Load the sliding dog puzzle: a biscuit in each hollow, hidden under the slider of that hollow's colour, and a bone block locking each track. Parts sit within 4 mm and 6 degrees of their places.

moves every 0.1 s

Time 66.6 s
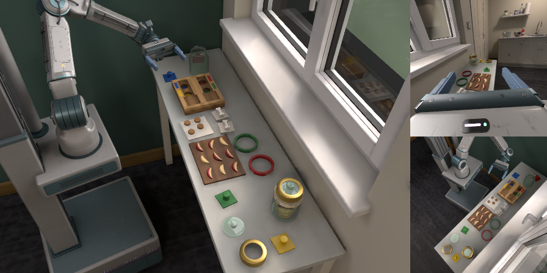C546 R466704548554507416416498446110e364655568

hold
R500500499
R500501498501499501500
R501502497503497503500
R502503495505494505500
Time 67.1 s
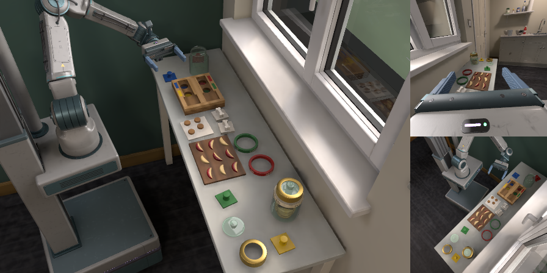C546 R467704547555510417417498445110e364653567

R503504493507492507500
R503506491509491509500
R503507491510490510500
R503508491510489510500
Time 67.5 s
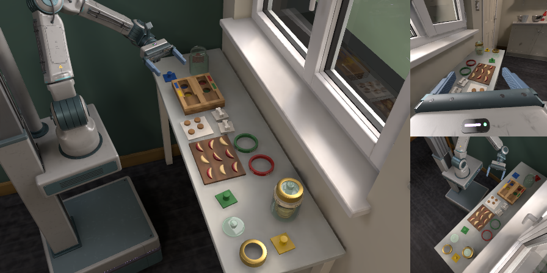C546 R468707544564528428426496433110e364644554

R503508492511489511500e513471449
R504508492511489511460e518473444
R504508492511489511460e523476439
R504509492510489510460e530480433
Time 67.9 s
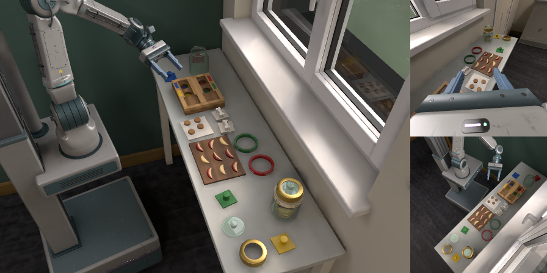C546 R469710540568548444438497422069e371633532

R504511492510489510468
R506513491509489511500e557493417
R509518488509489512500e553502425
R513523484508490512500e538507441
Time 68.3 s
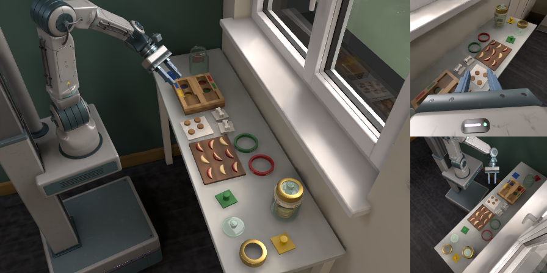C546 R472716536566565462452499412037e391629500

R517531483506489513500e528509459
R521537484506489513500e527510470
R523539488506489513500e532513472
R521539491506489513500e539518469
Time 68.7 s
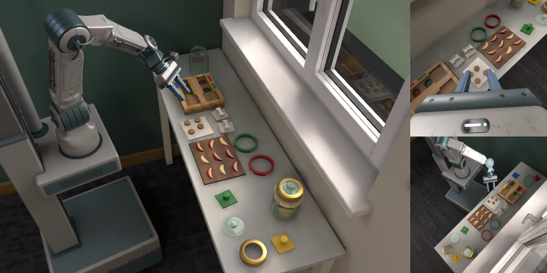C546 R480731530558578478466499406037e403633486

R519538494505490512500e541522469
R517536497504491511500
R514531499503493509500
R510522501502495506500
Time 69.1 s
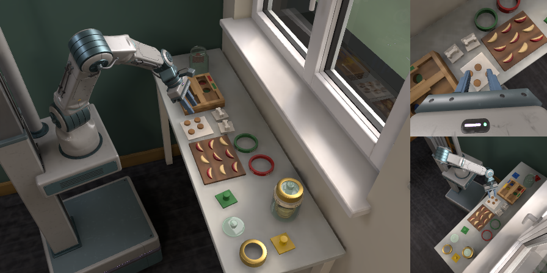C546 R487744529548587488476499403037e419643475

R505513501501497503500
R502506501
R501503501501499501500
hold
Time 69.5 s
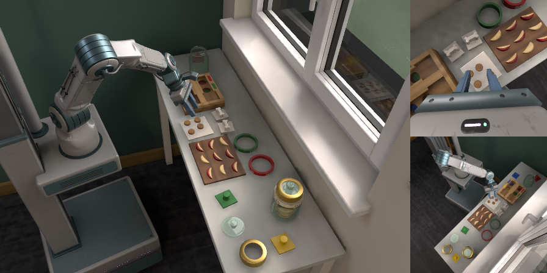C546 R488748529546588491480500402037e423646474

R500500499500500500500
hold
hold
R501503500
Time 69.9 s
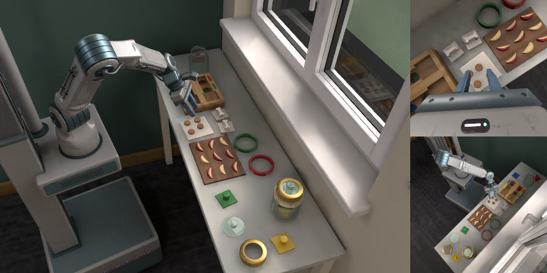C546 R488748529546588490479500402037e423646474

R502508500
R504515499
R505521498e518513498
R507524498
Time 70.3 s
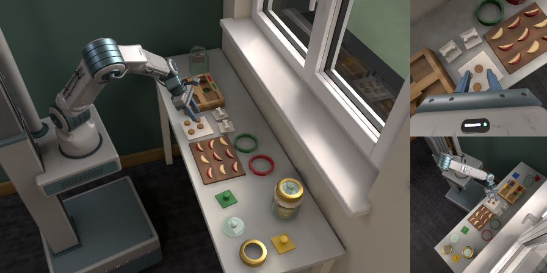C546 R490755529546588490479500402037e428649474

R509524498
R510522498
R509519498
R507515498
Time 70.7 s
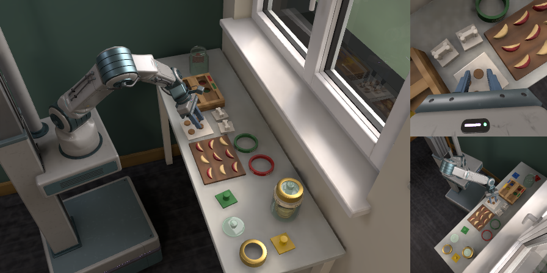C546 R493762528546588490479500402037e436655473

R505511499
R503506499
R502503500
hold
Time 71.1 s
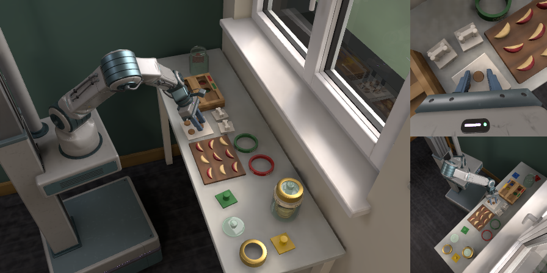C546 R495766528546588490479500402037e438657473

hold
hold
R500499500500500500486
hold
hold
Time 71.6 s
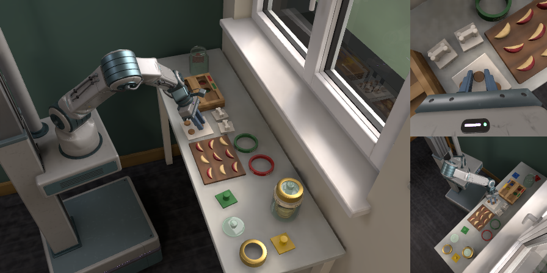C546 R495766528546588490479500402026e438657473

hold
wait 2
R500496500
R500490500e494496497
R500480502500497500500e487491496
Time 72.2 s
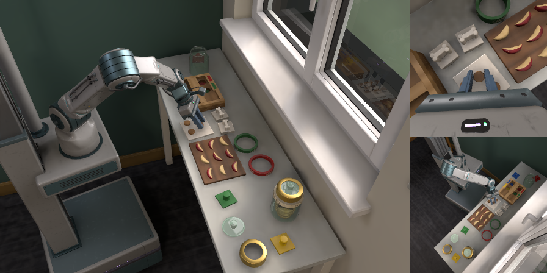C546 R495763528546588490480500402026e437656473

R500473507500494500500e483486498
R500468517500492500500e484486503
R501469529500490500500e491490507
R501477541500489500500e504497513
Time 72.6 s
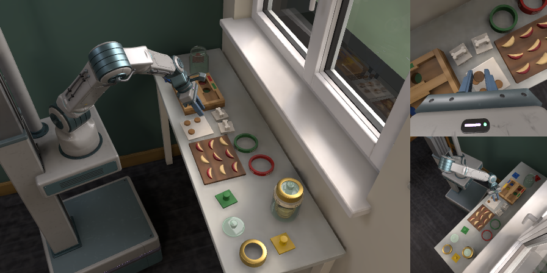C546 R495750536547588496492500400026e431651474

R502485550500490500500e515504520
R502494555500491501500e522509525
R502498556500491501500e524512528
R501500555500491500500e524513529
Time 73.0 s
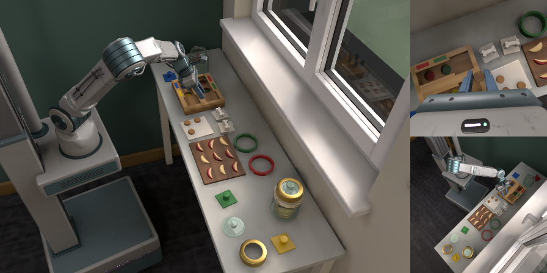C546 R496748558546589502505500400026e439654483

R501501555500491500500e523514530
R501500555501491500500e522515532
R502500555501491500500e520516533
R502502553500492499500e518517534
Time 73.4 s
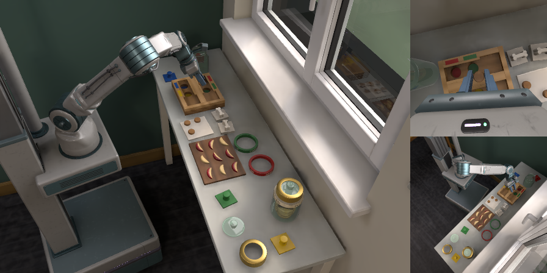C546 R497748580545589508518500402026e448660496

R501505550500492499500
R501510542500492500500
R501513532501492500500
R500514519501494500500
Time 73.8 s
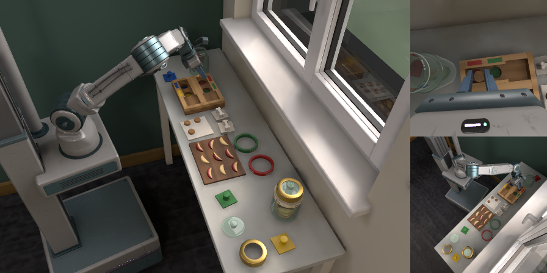C546 R497753597545589513528500404026e454667508

R500512509500495500500
R500508502500497500500
hold
hold
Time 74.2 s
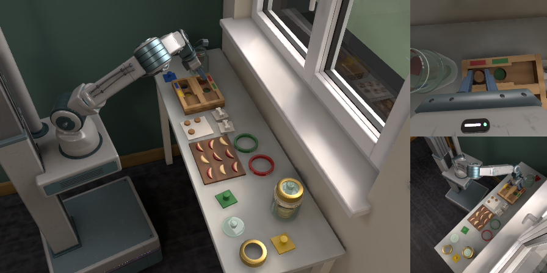C546 R497755598544589514531500405026e456670510

R500500500
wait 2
R500503500
R499506500
R499509500
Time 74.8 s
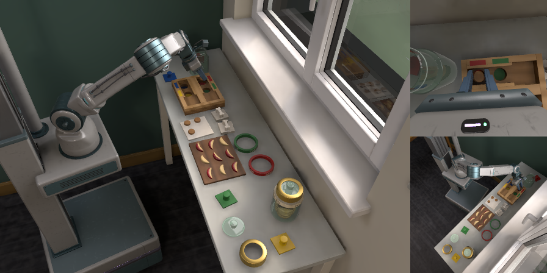C546 R497757598544589514531500405026e456670510

R499511500
R500511500
R501509500
R501505500
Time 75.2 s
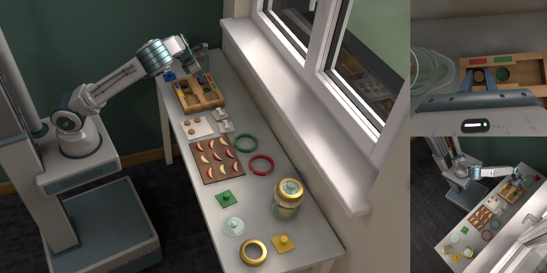C546 R497761598544589514532500405026e457672511

R500503499500500500505
hold
hold
hold
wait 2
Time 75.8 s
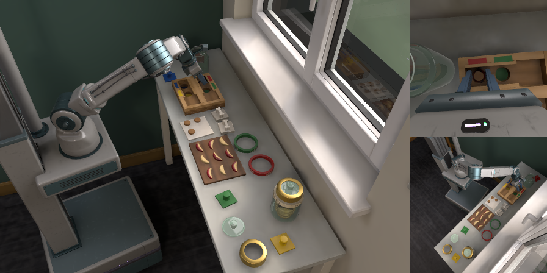C546 R497762598544589514532500405031e457672511

R500495500e501500497
R499490499
R497482497500499500500
R494476492500498500500
